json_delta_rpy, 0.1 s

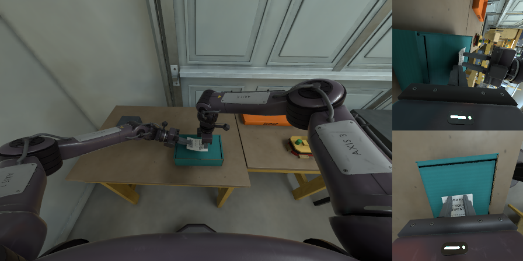R 538 -50 89, 1 0 -100, -100 2 -1, 26. L 539 38 96, -1 -91 -42, -1 -42 91, 0. Base. Head 0 49. Camera 133 1 664, 66 0 -75, 0 -100 0

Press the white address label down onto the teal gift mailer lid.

{"left": {"grip": 0.09}}
